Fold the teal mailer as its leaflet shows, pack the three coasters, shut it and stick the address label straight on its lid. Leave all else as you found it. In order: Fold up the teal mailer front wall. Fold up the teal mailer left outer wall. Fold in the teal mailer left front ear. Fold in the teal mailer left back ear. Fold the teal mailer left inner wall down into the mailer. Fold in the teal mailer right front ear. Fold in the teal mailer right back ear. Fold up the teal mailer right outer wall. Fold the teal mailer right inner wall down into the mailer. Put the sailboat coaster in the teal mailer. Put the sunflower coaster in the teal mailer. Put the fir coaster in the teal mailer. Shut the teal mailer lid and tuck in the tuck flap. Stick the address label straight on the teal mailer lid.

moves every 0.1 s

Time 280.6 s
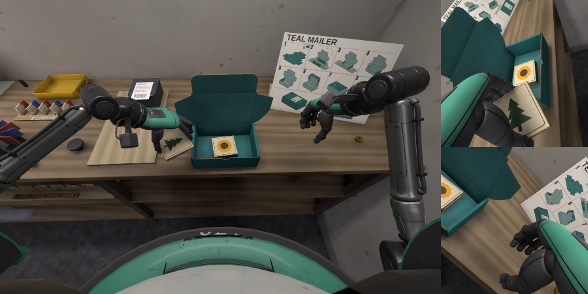C556 R566593328503599486480514597046t515516624i521577625m504578625r487578621l472580609e587591247 L465602325499600500415500447083t515500625i521402626m504402625r488402622l472404607e386567252 E499555

Lt499478500m501506500 B495465500
B496474500
B498485500
hold
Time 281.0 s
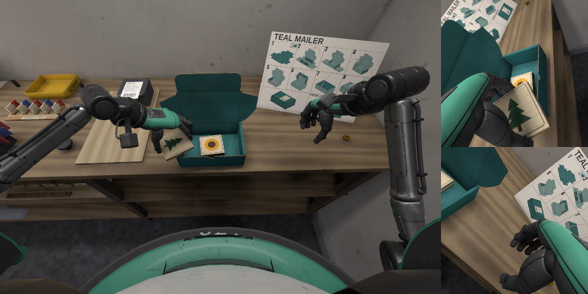C556 R566593328503599486480514597046t515516624i521577625m504578625r487578621l472580609e588591247 L465602325499600500415499447083t515500625i521402626m505402625r488402622l472404607e387567252 E499555

L496500501
hold
hold
hold
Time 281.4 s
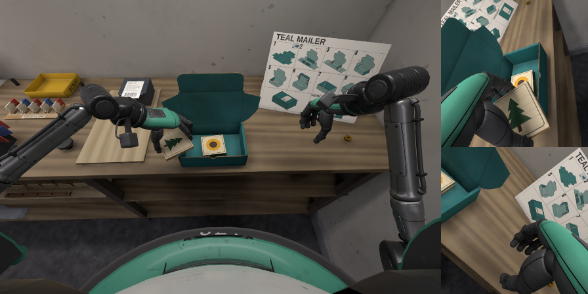C556 R566593328503599486480514597046t515516624i521577625m504578625r487578621l472580609e590591246 L465602325500600500415500447083t514500625i521402626m505402625r488402622l472404607e390567252 E499555

hold
hold
hold
hold
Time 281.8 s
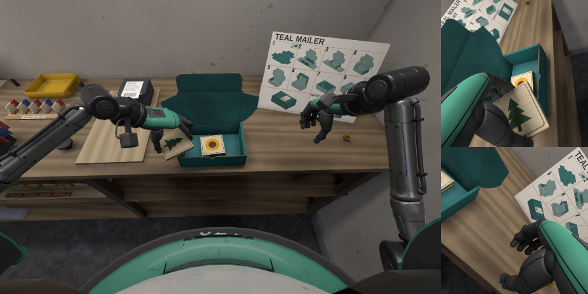C556 R566593328503599486480514597046t515516624i521577625m504578625r487578621l472580609e589591246 L465602325499600500415500447083t514500625i521402626m505402625r488402622l472404607e389567252 E499555

R492502502501504506500 L515502514500506500500
R486504504502507513500 L532504528500512500500
R483506508503509517500 L542508535500517500500t501478500
R484506512503509517500 L541513534500518500500
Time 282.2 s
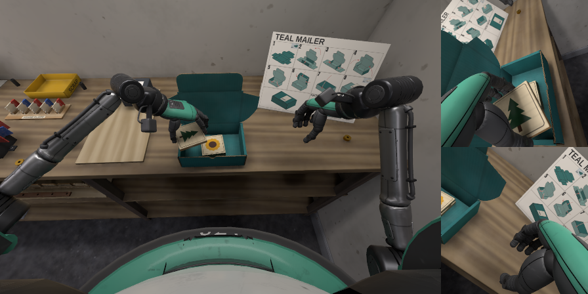C556 R560595331484598490488508599046t515516624i521577625m504578625r487578621l472580609e584593244 L477605336499600500407499462083t515500625i521402626m505402625r488402622l472404607e400572264 E499555

R484506513503509516500 L538518529501518500500
R485506514503509516500 L534523523501517500500
R485506515503509516500 L527532516501513500500
R486505517503509516500e485505497 L521540510501509500500
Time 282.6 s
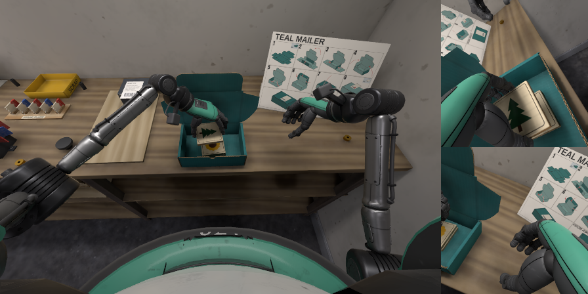C556 R553597337462592497499503600046t515516624i521577625m504578625r487578621l472580609e575597243 L490616345499600500401499483083t515500625i521402626m505402625r488402622l472404607e416575277 E499555

R488505518503509516500e494502496 L511541505501505499500
R489506519503509516500e499501496 L503536502
R489506520503508517500e500500498 L499527500
R490506522502506517500e497500503 L500520499
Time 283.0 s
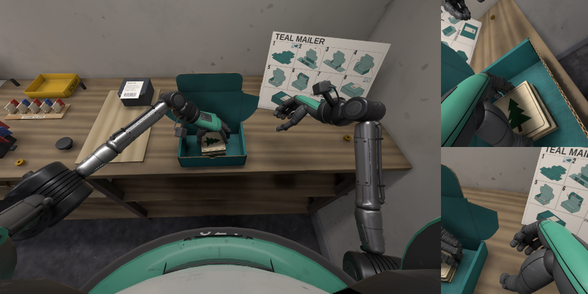C556 R548599346441581505510501599046t515516624i521577625m504578625r487578621l472580609e574597242 L492630346500600500401500486083t515500625i521402626m505402625r488402622l472404607e421578276 E499555

R492505526502501517500e504497512 L500512500
R495505531501496517500e507494522 L500509500
R498507537501493517500 L499509500
R498506542501493518500
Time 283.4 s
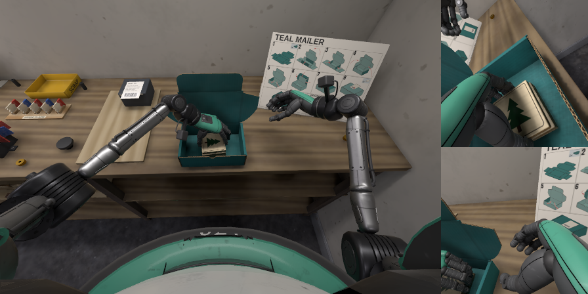C556 R545601359423564502504501600046t515516624i521577625m504578625r487578621l472580609e575595251 L492631346500600501401500486083t515501625i521403626m505403625r488403622l472404607e422578277 E499555

R495507543501493518500 Lm500504501
R491506541501494517500
R482506538501496514500e495484537
R475506534501498510500e497484531
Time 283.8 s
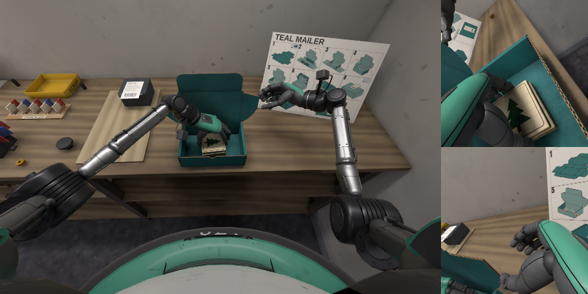C556 R539603374411545496496501600046t515516624i521577625m504578625r487578621l472580609e572589268 L492631346500600501401500486083t515501624i521403626m505403625r488403622l472404607e422578277 E499555

R482504522e498490518
R492502510e498497507
R498501502500501500500
hold
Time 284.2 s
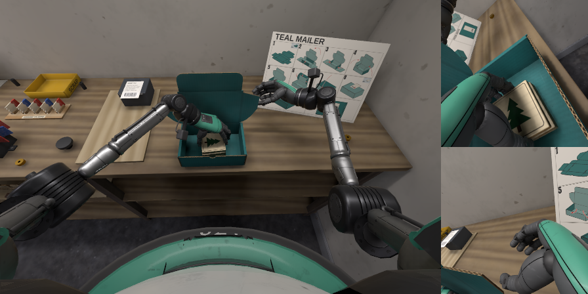C556 R535603378410542496496500600046t515516624i521577625m504578625r487578621l472580609e571587273 L492631346500600501401500486083t515501624i521403626m505403625r488403622l472404607e422578277 E499555

R500500501500500500500
hold
R498500501 Lt501472500i500514502m499505500
R489500498e502502495 L499509499t501466499i500518502m499507500r500504501
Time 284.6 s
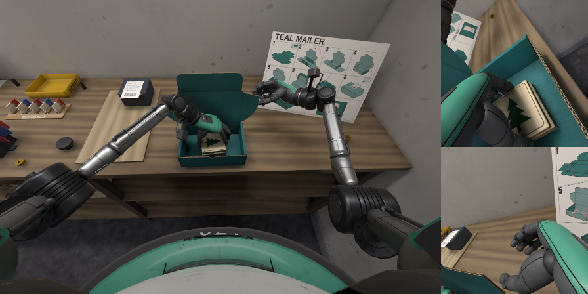C556 R535603378410543496496500600046t515516624i521577625m504578625r487578621l472580609e571587272 L492631346500600501401500486083t515501625i521403626m504403625r488403622l472404607e422578277 E499555

R480501493500501500500e503505489 L499510499t501465498
R483502481e505511477 Lm500507500
R490501470 Lt502463498i499516502m500508500r500502500
R489501467
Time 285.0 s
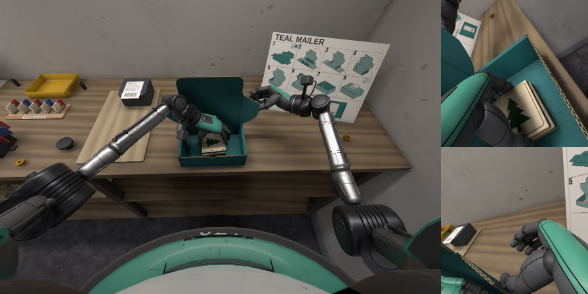C556 R529604369410543498497500600045t515517624i521577625m504578625r487578621l472580609e573591264 L492631346500600501401500486083t515501625i521403626m504403625r488403622l472404607e422578277 E499555

R480500472t500499500
R470501483
R464501492e493504494
R463501501t503494501e497500504
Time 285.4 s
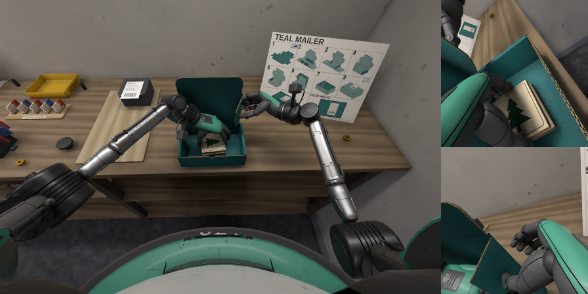C556 R517604362410543497497500600046t513517624i521577625m504578625r487578621l472580609e571595256 L492631346499600501401500486083t515501625i521403626m504403625r488403622l472404607e422578277 E499555

R469501507t503496501e496498509
R482501508
Rt502499500
Rt502501500
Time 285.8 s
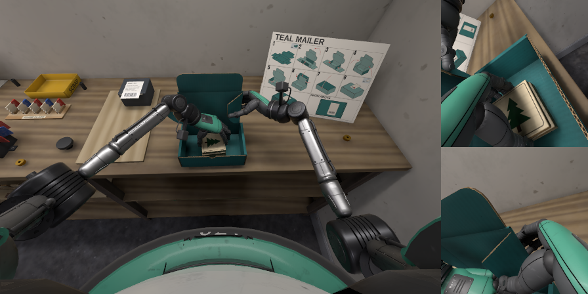C556 R511604364410543497497500600050t515513625i521577625m504578625r487578621l472580609e570594259 L492631346499600501401500486083t515501625i521403626m504403625r488403622l472404607e422578277 E499555

Rt501500500i500498500m500497500r500497500l500497500
Rt500501500i500495500m500495500r500495500l500495500
Rl500495500
Rt500501500i500495500m500495500r500495500l500495500
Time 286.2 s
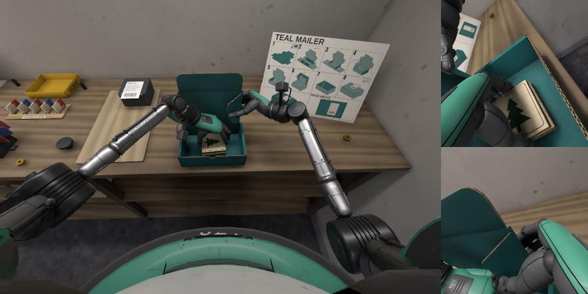C556 R511604364410543497497500600045t515513625i521573625m504573625r488574621l472575609e570594259 L492631346499600501401500486083t515501625i521403626m504403625r488403622l472404607e422578277 E499555

Ri500496500m500495500r500495500l500495500
Ri500496500m500495500r500495500l500495500
Ri500496500m500495500r500495500l500495500
Ri500496500m500495500r500495500l500495500
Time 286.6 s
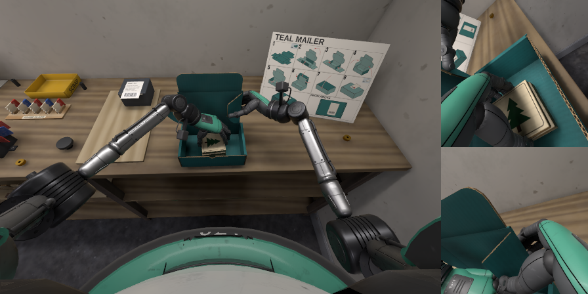C556 R511604364410543497497500600040t515513625i521568625m504567625r488567621l472569609e570594259 L492631346499600501401500486083t515501625i521403626m504403625r488403622l472404607e422578277 E499555

Ri500496500m500495500r500495500l500495500
Ri500496500m500495500r500495500l500495500
Ri500495500m500495500r500495500l500495500
Ri500495500m500495500r500495500l500495500
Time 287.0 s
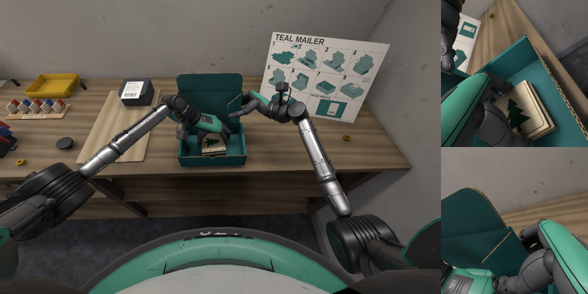C556 R511604364410543497497500600034t515513625i521562625m504561625r488561621l472563609e570594259 L492631346499600501401500486083t515501625i521403626m504403625r488403622l472404607e422578277 E499555

Ri500495500m500495500r500495500l500495500
Ri500495500m500495500r500495500l501495500
Ri500495500m500495500r500495500l501495500
Ri500495500m500495500r500495500l500495500
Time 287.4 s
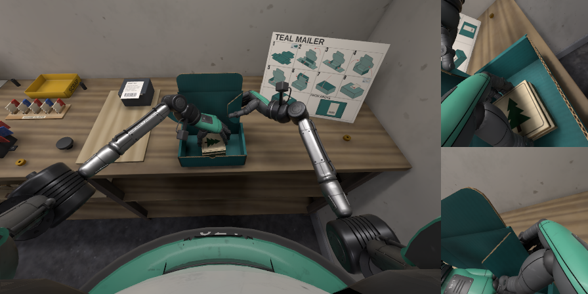C556 R511604364410543497497500600028t515512625i521556626m504555626r487555622l473556609e570594259 L492631346499600501401500486083t515501625i521403626m504403625r488403622l472404607e422578277 E499555

Ri500495500m499500500r500495500l500496500
Rt501506500i500496500m500499500l500497500
Rt502521497i500495497m500497498r500498499l500497500
Rt503533493i499489495m501493497r501496498
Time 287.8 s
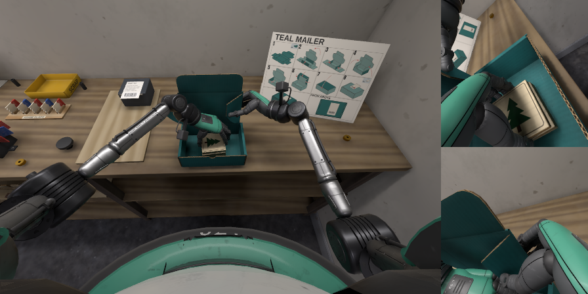C556 R511604364410543497497500600016t515521624i521552625m504553625r487552622l472552609e570594259 L492631346499600501401500486083t515501625i521403626m504403625r488403622l472404607e422578277 E499555

Rt503538488i499484491m500491495r501494497
Rt502525491i499485492m500492495r501494497
Rt502523492i500482493m501489496l500497500
Rt502524492i502481493m501488496
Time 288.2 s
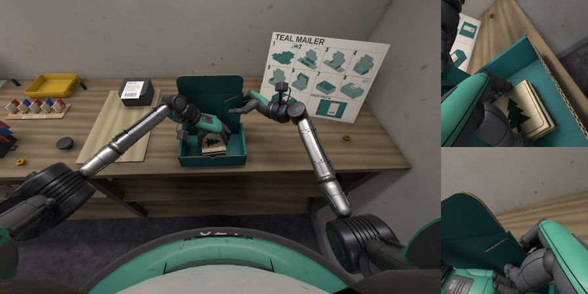C556 R511604364410543497497499600003t515531623i518549624m506549624r488550620l472550610e570594259 L492631346500600501401500486083t515501625i521403626m504403625r488403622l472404607e422578277 E499555

Rt502525491
Rt502527489i499480490m499487494r501495498l501498499
Rt501517495i499488495m499492496r501497499l501499500
Rt500503499i499499499m501499499r500500499l500501500
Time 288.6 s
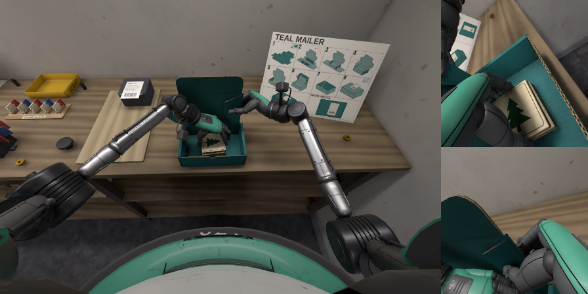C556 R511604364410543497497500600003t516529624i524546624m504547625r488549620l472549610e570594259 L492631346499600501401500486083t515501625i521403626m504403625r488403622l472404607e422578277 E499555

Rt500500499i498502500m502502500r500502500
Rt500501499i496504500m502503500r499503500l499503500
Rt500500499i499505501m501503500r500503501l499503500
Rt500499500i499506501m501503500r500503500l500504500
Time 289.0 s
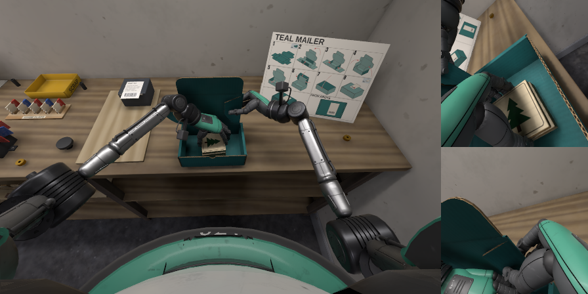C556 R511604364410543497497500600008t515526623i520547625m506551625r488552620l472552609e570594259 L492631346499600501401500486083t515501625i521403626m504403625r488403622l472404607e422578277 E499555

Rt500495500i500514500m501511500r500511501l500508500
Rt500490501i500525498m500520501r500517501l500517500
Rt500483501i501530499m499520501r500521501l500521500
Rt500484500i501515500m499510500
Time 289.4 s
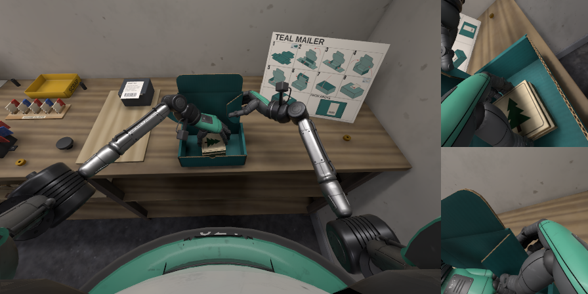C556 R511604364410543497497500600046t515512624i520574624m506571626r488571621l472571610e570594259 L492631346499600501401500486083t515501625i521403626m504403625r488403622l472404607e422578277 E499555

Ri501507501m499507499r500509500l501511500
Rt501495500m498504500
Rt501499500m498504500
Rt501501500
Rt500503501
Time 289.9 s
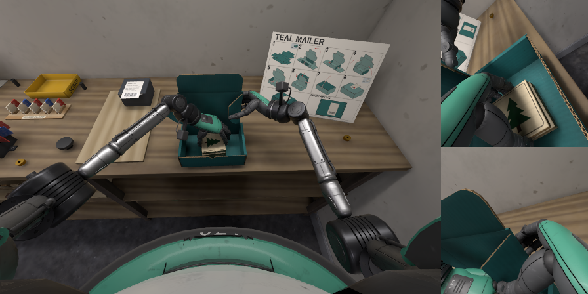C556 R511604364410543497497500600056t515505624i521576625m504576625r488577621l473579610e570594259 L492631346499600501401500486083t515501625i521403626m504403625r488403622l472404607e422578277 E499555

Rt500505501
Rt501505501
Rt501506500
Rt500505500
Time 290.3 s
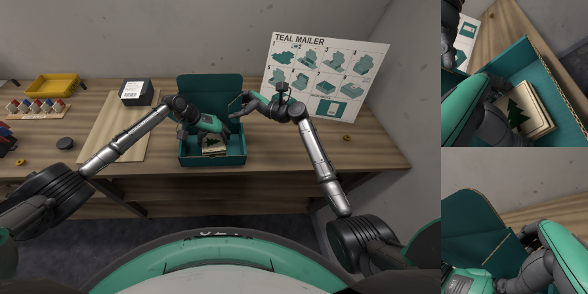C556 R511604364410543497497500600053t515508625i521576625m504576625r488577621l473579610e570594259 L492631346499600501401500486083t515501625i521403626m504403625r488403622l472404607e422578277 E499555

R500501503t500505500
Rt500504500
R501501503t500504500
hold
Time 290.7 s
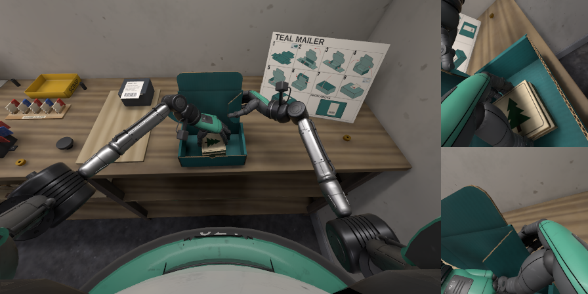C556 R511604364410543497497500600050t516511625i521576625m504576625r488577621l473579610e570594259 L492631346499600501401500486083t515501625i521403626m504403625r488403622l472404607e422578277 E499555

Rt499503499
hold
R508501505500500499500
R520500508500500498500
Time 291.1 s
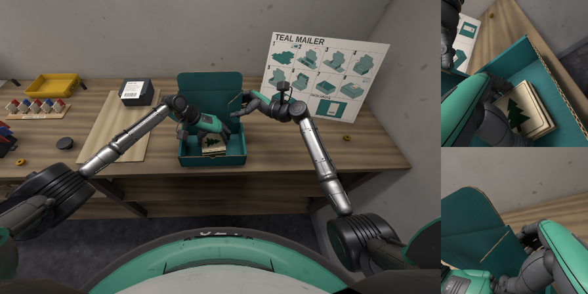C556 R513604365410544497497500600048t515513624i521576625m504576625r488577621l473579610e571594259 L492631346500600501401500486083t515501625i521403626m504403625r488403622l472404607e422578277 E499555

R532497510500500497500 L499506501499500500500
R538494508499500496500t500503501m500499500r500499500l500501499 L500501503t501467499i500515502r500503500
R534495495499502493500t500501501i500496501m500495500r500495500l500498499 L501499503t500485501i500507501m500503500r500501500
R522497478499505489500l500496500 L500499502t499500500i499500500m500499500r500499500
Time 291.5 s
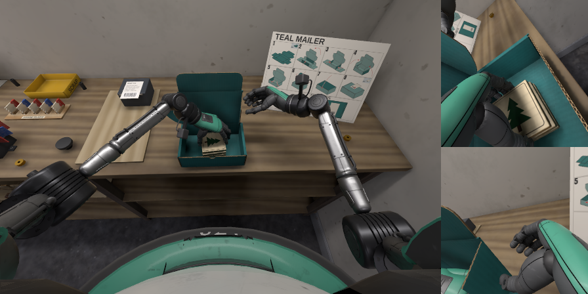C556 R527602364414551499499501600044t515515625i521574626m504573625r488574621l473578609e577591259 L492631346499600500401499486084t516501625i521402626m504403625r488402622l472404607e422578277 E499555

R513499465499507487500t500499500i500496500m500495500r500495500l500494500 Lt499501500i500499500r500499500l500499500
R510498461500508487500t500507499m500499499 Lt500502500i500499500m500499500r500498500l500498499
R511498462500508487500t500501500i500498500m500499500r499500500l499500500 Lt500502500i500499500m500498500r500497500l500498499
R510499464499508486500t500506500i500497500m500498500r500498500l500498500 Lt500503500i500498499m500496500r500496500l500496498
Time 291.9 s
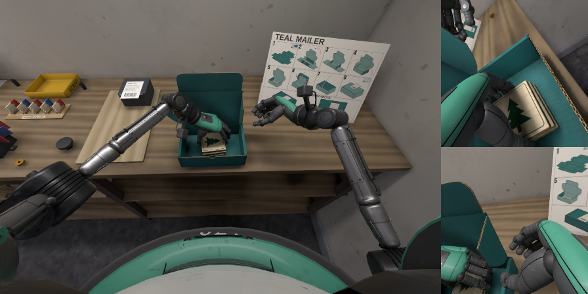C556 R532602350425566508511500599038t515517624i521571625m504570625r487571621l472574609e585593244 L492631347500600500401500486089t515505624i520400626m504401625r488400622l473403606e423578277 E499555

R503501471500502485500t500509500i500495500m500496500r500495500l500495500 Lt500507499i500496499m500494500r500495500l499494497
R493502481501494485500t500511500i500494500m500495500 L500499500t500503500i501499500m500502501r500500499l500499500
R486503488502489485500t500505500r500496500l500496500 L500485498500498500500t500491500i501506500m500510500r500507500l500508503
R484503490502487484500t500504500 L498465494500495500500t500486500i500512500m500512500r500511500l500510504
